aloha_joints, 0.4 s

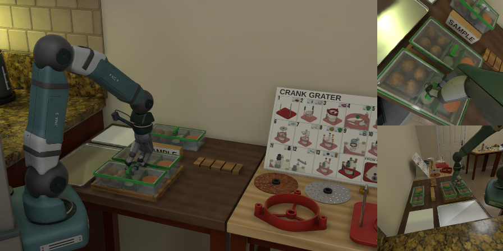R joints -20 4 127 48 -11, 358 116 66, -51 -31 -80, 69 41 -60, 0, tips 46 45 117, 20 44 119, 5 40 64. Torso joints 488. Base. Camera -136 -1217 797, 43 82 -38, 89 -46 -1
[-0.346, 0.077, 2.214, 0.844, -0.193, 0.00, 0.046, 0.045, 0.117, 0.020, 0.044, 0.119, 0.005, 0.040, 0.064, 0.488, 0.000, 0.000, 0.000]

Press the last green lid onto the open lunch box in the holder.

[-0.344, 0.060, 2.220, 0.859, -0.199, 0.00, 0.043, 0.048, 0.117, 0.020, 0.044, 0.120, 0.005, 0.041, 0.065, 0.486, 0.000, 0.000, 0.000]
